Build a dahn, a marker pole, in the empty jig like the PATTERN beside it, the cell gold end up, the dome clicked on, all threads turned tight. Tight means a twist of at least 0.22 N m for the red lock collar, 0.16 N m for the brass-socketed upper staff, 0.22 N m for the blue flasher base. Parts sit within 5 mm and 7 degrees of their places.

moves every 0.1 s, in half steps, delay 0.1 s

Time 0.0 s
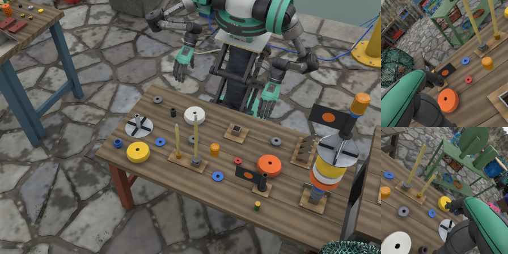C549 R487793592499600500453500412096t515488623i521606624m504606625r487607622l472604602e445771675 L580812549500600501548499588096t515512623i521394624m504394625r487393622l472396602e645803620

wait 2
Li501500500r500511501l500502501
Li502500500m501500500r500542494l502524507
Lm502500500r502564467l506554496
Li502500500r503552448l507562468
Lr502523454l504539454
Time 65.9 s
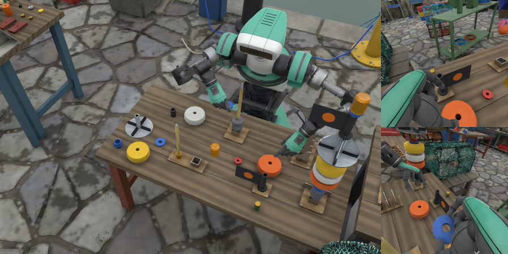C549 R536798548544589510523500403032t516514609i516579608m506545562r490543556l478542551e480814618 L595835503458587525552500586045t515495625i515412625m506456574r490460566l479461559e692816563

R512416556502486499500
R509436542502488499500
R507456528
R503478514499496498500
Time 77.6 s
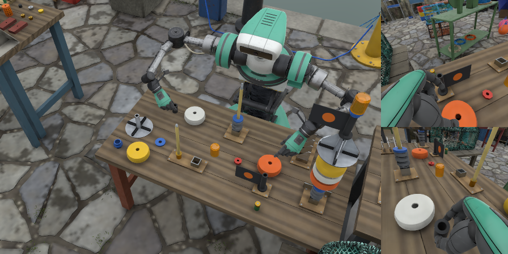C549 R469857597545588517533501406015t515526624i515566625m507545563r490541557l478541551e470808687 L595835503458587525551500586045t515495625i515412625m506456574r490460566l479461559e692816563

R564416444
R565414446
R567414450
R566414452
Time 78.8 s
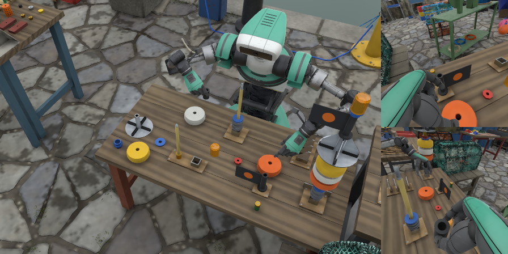C549 R514799568546587516533500406015t515526624i515566625m507545563r490542556l478542551e470817636 L595835503458587525552500586045t515495625i515412625m506456574r490460566l479461559e692817563

R578412482
R578418482
R574424479
R568432480
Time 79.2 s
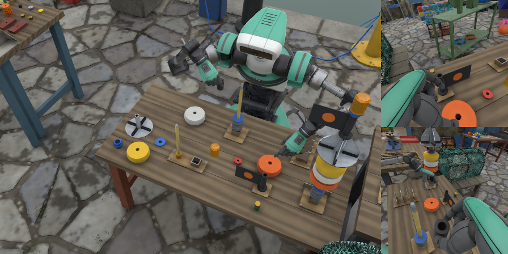C549 R530781564545588517534501406015t515526624i515566625m507545563r490542556l478542551e477804622 L595835503458587525552500586045t515495625i515412625m506456574r490460566l479461559e692816563

R553448485
R536464491
R518482496
R506494499
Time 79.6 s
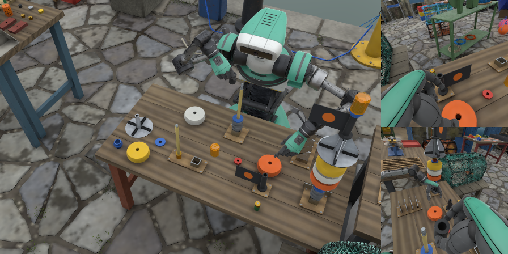C549 R540770561545588517533501406015t515526624i515566625m507545563r490542556l478542551e482797616 L595835503458587525552500586045t515495625i515412625m506456574r490460566l479461559e692816563

hold
hold
R519504506499500498500
R538510515
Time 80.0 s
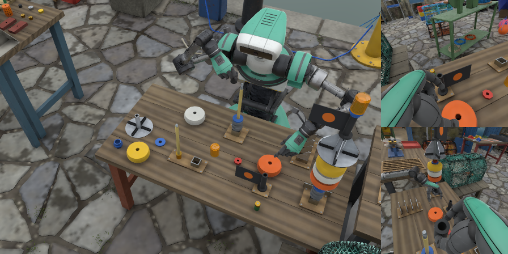C549 R541770561546587516533500406015t515526624i515566625m507545563r490542556l478542551e482797616 L595835503458587525552500586045t515495625i515412625m506456574r490460566l479461559e692816563

R546514517499500498500
R543514515
R529516510
R513520505
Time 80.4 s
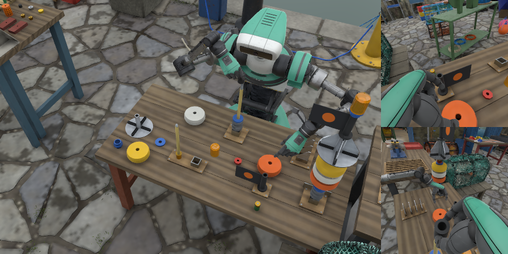C549 R551774564547587516533499406015t515526624i515566625m507545563r490542556l478542551e482800615 L595835503458587525552500586045t515495625i515412625m506456574r490460566l479461559e692816563

R504522503
R501524502
R500536500
R500552500e483534520
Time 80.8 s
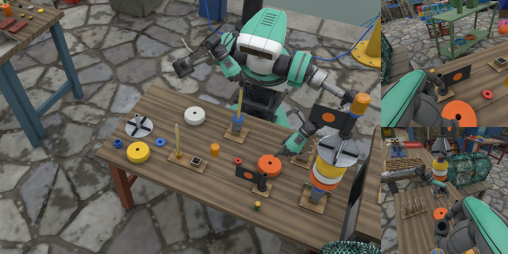C549 R551779564547587516533499406015t515526624i515566625m507545563r490542556l478542551e481803615 L595835503458587525552500586045t515495625i515412625m506456574r490460566l479461559e692816563

R500574500
R498590501
R500598500
R500598500
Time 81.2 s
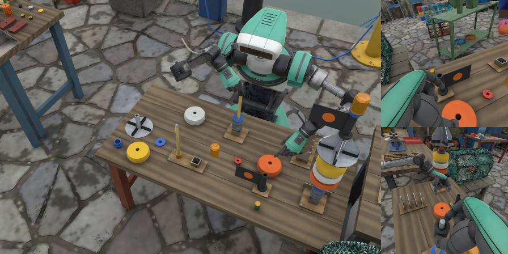C549 R551799564547587516533499406015t515526624i515566625m507545563r490542556l478542551e477817622 L595835503458587525552500586045t515495625i515412625m506456574r490460566l479461559e692816563

R500598500
R500598500
R500598500e489548546
R500596500e491542545
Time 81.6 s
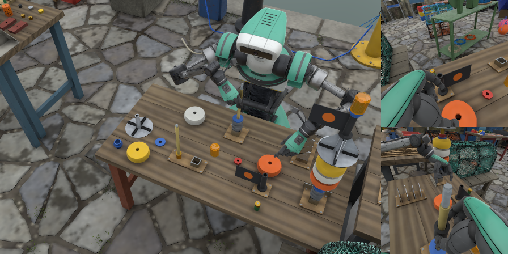C549 R552818564547587516534500406015t515526624i515566625m507545563r490542556l478542551e475826628 L595835503458587525552500586045t515495625i515412625m506456574r490460566l479461559e692816563

R500582500500502500500
R500564500
R501546502
R501532502t501512497i502488496r500501500
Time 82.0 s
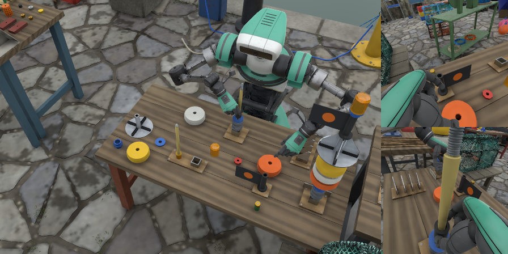C549 R552835564547587516533500406015t515525624i515565625m507545563r490542556l478542551e474834637 L595835503458587525552500586045t515495625i515412625m506456574r490460566l479461559e692816563

R500514500t501504499i501496499
Rt500499500i500501500r500499500
Rt500499500i500501500r500499500
Rt500498500i500502500
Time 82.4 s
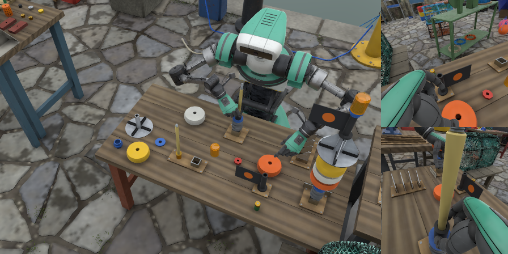C549 R552837564547587516533500406018t515524624i515567625m507545563r490542556l478542551e474836638 L595835503458587525551500586045t515495625i515412625m506456574r490460566l479461559e692816563

Rt500498500i500502500
Rt500494500i500507500m500500502r500500501l500499501
Rt500495500m500499506r500498503
Rt500497500m500498507r500499506l500499504
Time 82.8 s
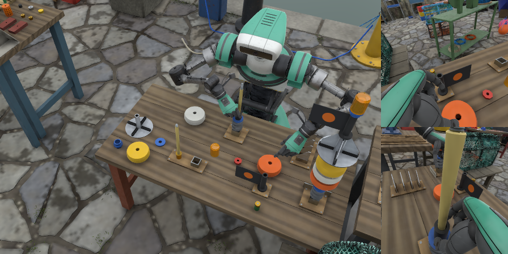C549 R552838564547587516533500406025t515519624i515573625m507545565r490541557l478541551e474836638 L595835503458587525552500586045t515495625i515412625m506456574r490460566l479461559e692816563

R500496500m500499507r500499504l501499503
Rm500500506r500500503l501499506
R501498502r500500502
Rr500500502l500499504
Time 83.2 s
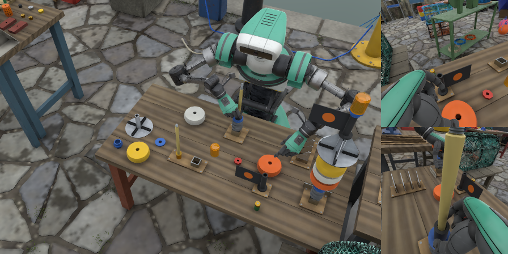C549 R552837564547587516533500406026t515518624i515575625m507543573r490540562l479539557e474836638 L595835503458587525552500586045t515495625i515412625m506456574r490460566l479461559e692816563

Rr500500502l500500502
Rr500500502
Rr500500502 Lt500501500i500498500m500500501
Rr500500502 Lt499511499i501487497m499496510r499500505l500500501
Lt498523496i503475492m498474535r498492526l500500515
Lt499533488i505466485m497436538r496456547l496481540
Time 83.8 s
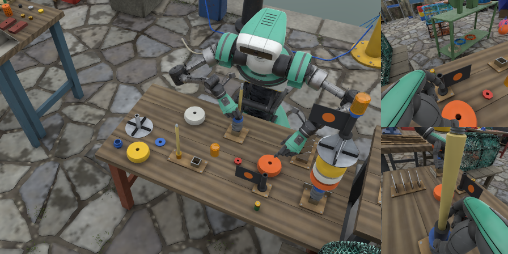C549 R552837564547587516533500406026t515518624i515575625m507544574r490540566l478539559e474836638 L595835503458587525552500586055t515500624i515405624m506455580r490460569l479461560e692816563

Lt500529485i505470484m499421522r495417535l492439540
Lt501520486m500441502r498424515l489418512
Lr502453494l493432485
Lt500504496m500489495r502482491l499471483
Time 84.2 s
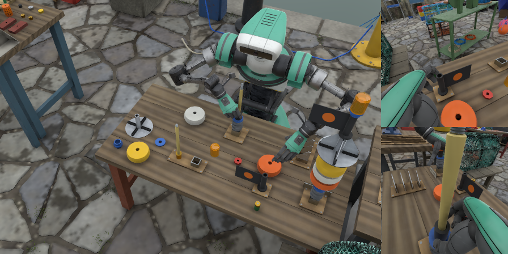C549 R552837564547587516533500406026t515518624i515575625m507544574r490540566l479539559e474836638 L595835503458587525552500586096t515532611i520372608m504380613r485389614l471408606e692816563

Lt500502498r501491494l501492492
R489494496t500496500i500505500 L500514500500496500500t500496504i500505504m500502503r500500501l502501501
R473484491 L502542499500492500500
R453476490t500501500i500499500 L504568503502490499500i500505504
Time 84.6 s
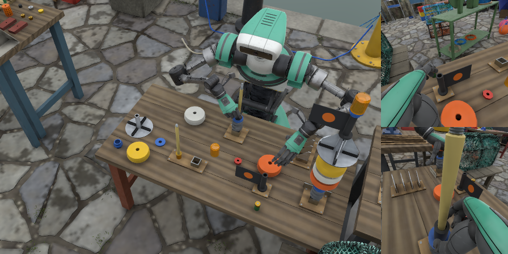C549 R550836564547587516533500406028t515517624i515577625m507544574r490540566l479539559e474835638 L595837503458587524550500587096t515534609i521372609m504372611r487372607l470378588e693817564

R436474491500502500500 L508586507500492500500t500498501i500501501m500501500
R418482500500506500500 L511582513500492500500t500494503i500503501m500502500
R406496517500512500500 L511562513500494500500t500499500i501500500m500501500
R396504529500514500500 L507536510t500495503i500503502m500502502
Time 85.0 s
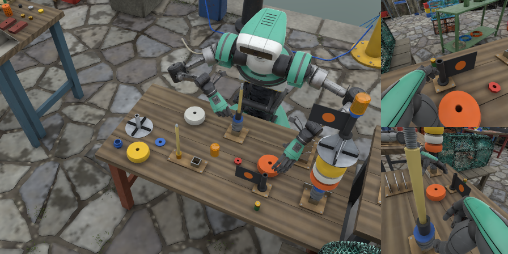C549 R535832563548587514530500404026t515518624i515575625m507544574r490540566l479539559e470832647 L596855504457587522544500590096t515529612i521377611m504376613r487375609l471379589e696816568

R394506534500514500500e481472594 L504514505t500491505i500505503m500504502
R394506534501516502500 Lt500486507i500508504m500505502
R393506532501516502500 Lt500505497i500498499m500498499
R399508530501514502500 L500500500
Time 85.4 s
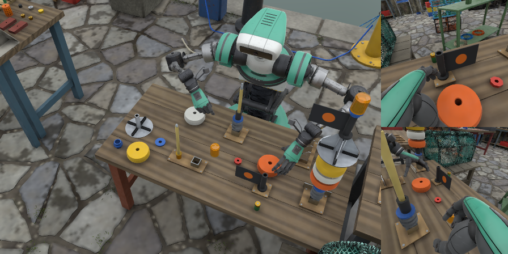C549 R515833569549587509519499402026t515519624i515575625m507544574r490540566l479539559e468827662 L597858505457587521544500590096t515521617i521381614m504380615r487375609l471379589e697816569

R407506528501514502500
R423504524501512502500 Lt500504498
R444504518500508500500
R468502511500504500500
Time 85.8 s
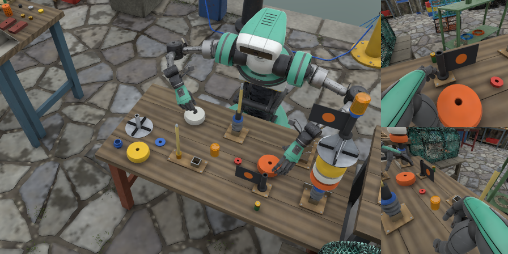C549 R493835575549587504508500400026t515519624i515575625m507544574r490540566l479539559e468819678 L597858505457588521544500590096t515530612i521377612m504376613r487375609l471379589e697816569

R487500504
hold
hold
hold
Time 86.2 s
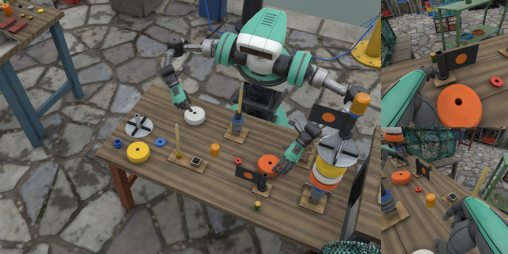C549 R490835576549587503507500400026t515519624i515575625m507544574r490540566l479539559e468818678 L597858505457588521544500590096t515530612i521377612m504376613r487375609l471379589e697816569

L490514503
L480532505500498500500
L475542508
L475544508t500497501i500501501m500502502r500502502l501503503
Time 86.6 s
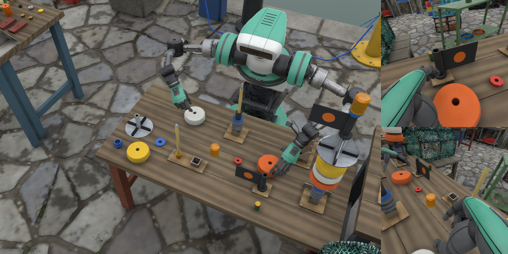C549 R490835576549587503507500400026t515519624i515575625m507544574r490540566l479539559e468818678 L594862506457588521543500590096t515530612i521377612m504376613r487375609l471379589e696817568

L478542509t500495503i500503503m500504504r500504504l501505505
L482538509t500496503m500505504r500504504
L486530507t500498502i500504504m500505504r500505504l500504504
L487522506i500505504m500506504r500506504l500505504e495504494
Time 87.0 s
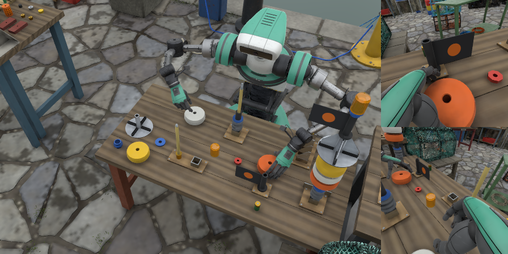C549 R491835576549587503507500400026t515519624i515575625m507544574r490540566l479539559e468818678 L590871508457587521543499590096t515526615i521379615m504380617r488379613l472384593e693822566

L493512504t500499500i500506504m500505503r500506504l500505504
L498502501t500498501i500508504m500506503r500506504l500505504
Lt500496502i500507504m500505503r500506503l500505504
Lt500496503i500505503m500505503r500506503l500505503
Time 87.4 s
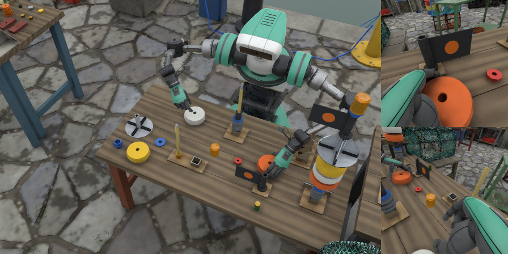C549 R491835576549587503507500400026t515519624i515575625m507544574r490540566l479539559e468818678 L588874508456588521543500590096t515523616i521388620m504387621r488387618l471391599e692823565

Lt500496503i500502502m500505503r500506503l500506504
Li500498499m500505503l500505503
Lt500499500i500502501m499500500r500504501l500502502
Lt500492502i500507502m500502499
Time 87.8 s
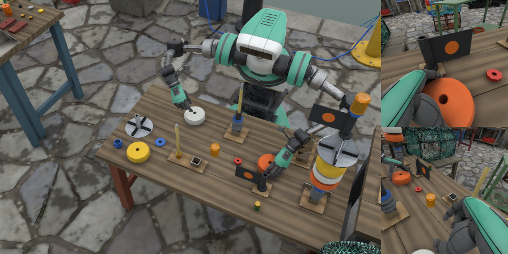C549 R491835576549587503507500400026t515519624i515575625m507544574r490540566l479539559e468818678 L588873508456588521543500590096t515522618i521388621m504390624r488393621l472397603e692823565

Lt499485504i500512504m500505500
Lt499480506i499513504m500507501r500504501
Lt498482505r500505502
Li499513504m500508502r500506502
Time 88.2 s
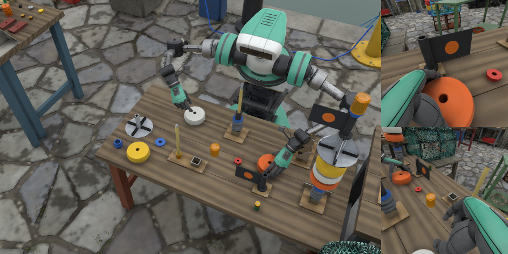C549 R491835576549587503507500400026t515519624i515575625m507544574r490540566l479539559e468818678 L589873508457588521543499590096t517518620i522390622m504389623r487393621l472398604e692823565

hold
Lt496484503m501509501
L500498500
L500478500498500501500
L497452504498502501500t495485503r501506501
L487422515498510501500
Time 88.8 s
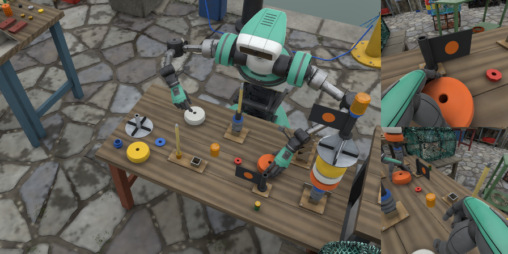C549 R491835576549587503507500400026t515519624i515575625m507544574r490540566l479539559e468818678 L589872508457588521543499590096t516517621i521389621m504389623r487393621l472398604e693822565

L478404524500516500500
L471396532500522500500
L468394535500526500500t496486503m501510502r502507502
L468394535500526500500
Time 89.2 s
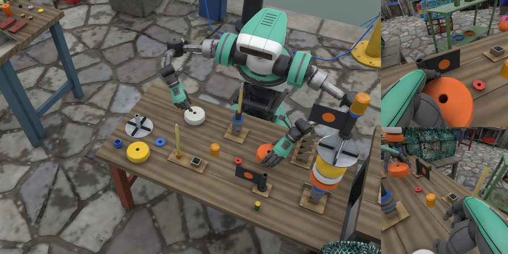C549 R490835576549587503507500400026t515519624i515575625m507544574r490540566l479539559e468818678 L584850514460588526555500584096t515517620i522390622m504389623r487393621l472398604e690820562

L467394536500526500500
L467394538500526500500e457492461
L467394538500526500500e448486458
L467392536500526500500e440482456
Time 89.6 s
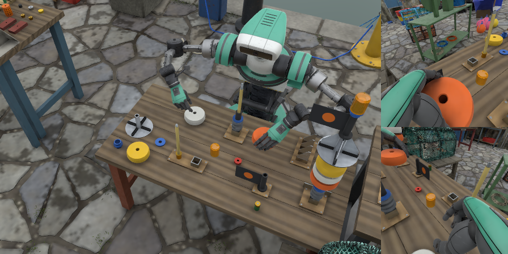C549 R491835576549587503508500400026t515519624i515575625m507544574r490540566l479539559e468818678 L577827522465588534570500572096t514518620i522390622m504389623r488393621l472398604e681819553

L467394536500526500500t498487503i498513504e433478455
L467394536500526500500e428470457
L467394536500526500500e423462462
L466392539500526500500e422454469
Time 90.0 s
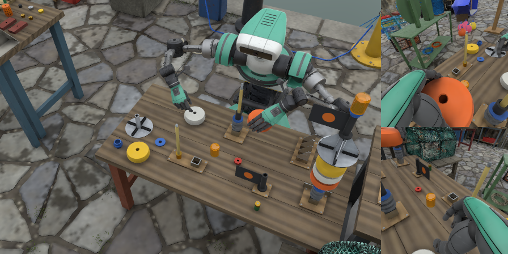C549 R491835576549587504508500400026t515519624i515575625m507544574r490540566l479539559e468818678 L570807529472588539581500558096t514518620i522390622m504389623r488393621l472398604e669814546

L467394538500524500500e422446476
L468402535500524500500e423444484
L471412532501522502500e431446491
L478432524501516502500
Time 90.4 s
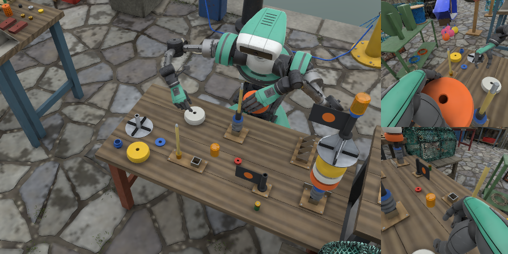C549 R491835576549587503508500400026t515519624i515575625m507544574r490540566l479539559e468818678 L564785537480588544591500542096t514518620i522390622m504389623r488393621l472398604e652803541

L486454516500510500500
L494476510t498488503i498513504m501509502r501507502
L499490503500502500500
L500498500
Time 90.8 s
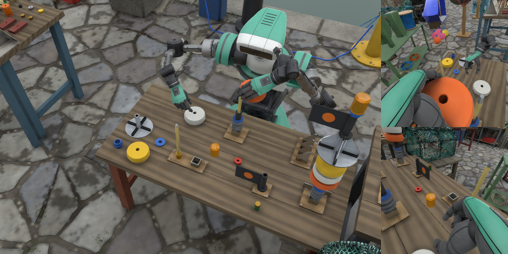C549 R490835576549587503508500400026t515519624i515575625m507544574r490540566l479539559e468818678 L560774541484588546594500533096t514518620i521390622m504389623r488393621l472398604e644796541

hold
hold
hold
L494500521
L486502540
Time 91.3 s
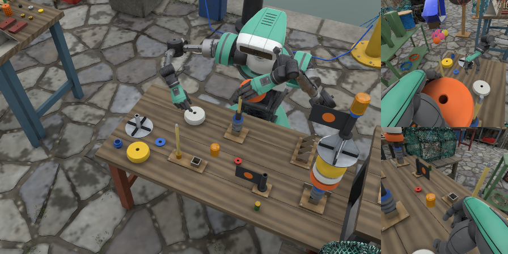C549 R490835576549587503507500400026t515519624i515575625m507544574r490540566l479539559e468818678 L560774541484587546594500533096t515519620i521390622m504390624r488394622l472398604e644796541

L483502551502500499500
L482502554
L482504554
L479504553t499488502r501506502
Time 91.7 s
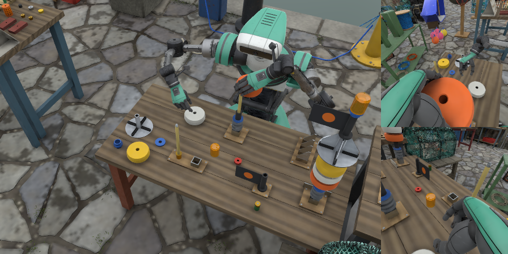C549 R490835576549587503507500400026t515519624i515575625m507544574r490540566l479539559e468818678 L556775553484587546594499533096t515519620i521390622m504390624r488394622l472398604e642796540

L481502552501500497500
L483502551
L487508537
L493516521e506504499
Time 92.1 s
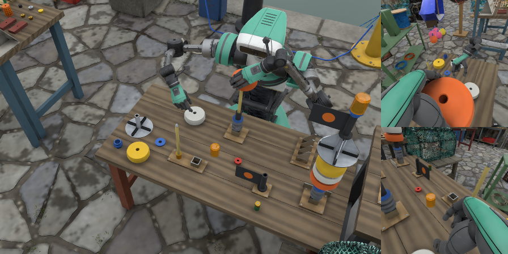C549 R490835576549587503508500400026t515519624i515575625m507544574r490540566l479539559e468818678 L552775563486587547594498533096t516518620i521390622m504390624r488394622l472398604e639795540

L499520507t496489502i498514504m501510501
L501524502
L500532500
L500544500
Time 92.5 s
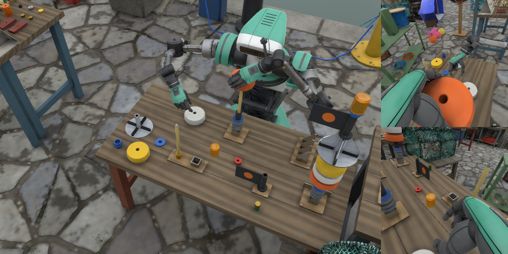C549 R491835576549587503507500400026t515519624i515575625m507544574r490540566l479539559e468818678 L551780565486587547594498533096t516518620i521390622m504390623r488394622l472398604e641797540

L500566500t495488502
L502586499
L502596499
L500598500
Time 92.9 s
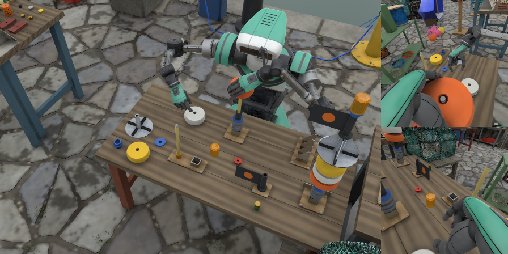C549 R490835576549587503507500400026t515519624i515575625m507544574r490540566l479539559e468818678 L551794565485587547594498533096t515518620i521390622m504390623r488394622l472398604e646806539

L500598500e539550508
L500596500e538544510
L500582500e530538512
L501564502e523530511
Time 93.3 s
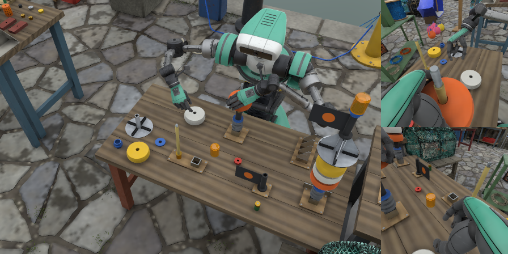C549 R491835576549587503507500400026t515519624i515575625m507544574r490540566l479539559e468818678 L551816565485587547594498533096t515518620i521390622m504390623r488394622l472398604e654818541

L501546502
L500532500t498491502i499510503m501507501r501505501
L500514500t499497501i500503502m500502501r500502500l500499500
Lt500501500i500499500m500499500r500499500
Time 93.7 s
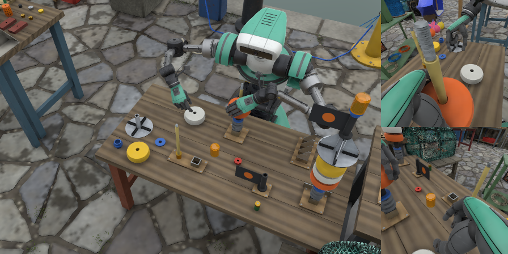C549 R491835576549587503507500400026t515519624i515575625m507544574r490540566l479539559e468818678 L551827565485587547594498533096t516518620i521390622m504390623r488394622l472398604e657823543

L500502500502500499500t499501499i499500499m500499499r500498499
Lt499501499i499499499m500498499r500498499l500498499
Lt499501499i499497498m500497498r500497498l500498499
L501502502t499502498i499494495m500493495r500493496l500494496
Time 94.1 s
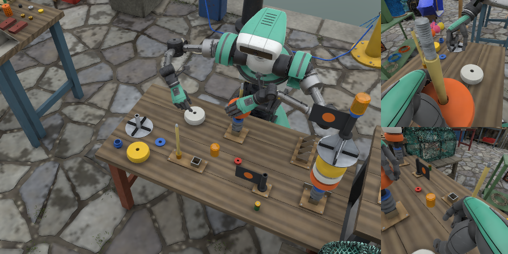C549 R490835576549587503507500400026t515519624i515575625m507544574r490540566l479539559e468818678 L551827565485587547594498533096t516522618i522386621m504388623r488392621l472396603e657823543

Lt500505496i499491492r500491494l501493495
Lt499504496i499492493r500491494l500490492
Lt500501499i500499499m500498499
Ll499494495
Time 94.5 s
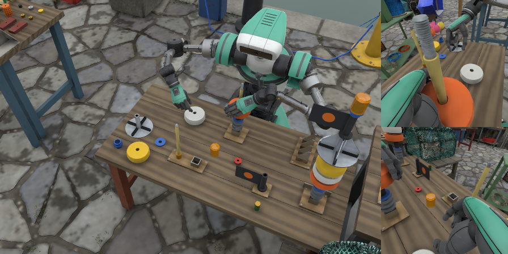C549 R490835576549587503508500400026t515519624i515575625m507544574r490540566l479539559e468818678 L551827565485587547594498533096t515526615i521379614m504382618r488383616l473391599e657823543

Rt500494501i500509500m499501505r500500501
Rt500478501i501526497m498511523r499502515l501499506 Li500502501
Rt500459493i504543489m497546541r497523541l499505528
Rt499456486i505540486m498577531r496565545l494538545 Ll500497498
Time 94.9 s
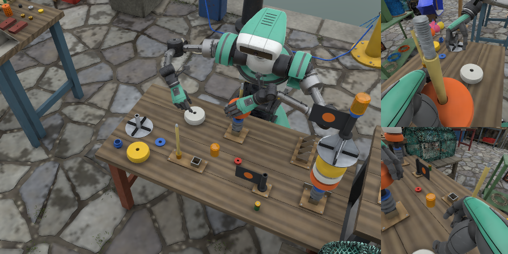C549 R491835576549587503507500400038t515512625i515584625m506545581r490540569l479539560e468818678 L551827565485587547594498533096t515525616i521381616m504381618r488380614l472387596e657823543

Rt501467484i505531485m499576510r497581526l489578525
Rt499482487i503516490m501547493r500564501l491580496
Rt500493493l498550479
Rt500497496r501514493l501516486
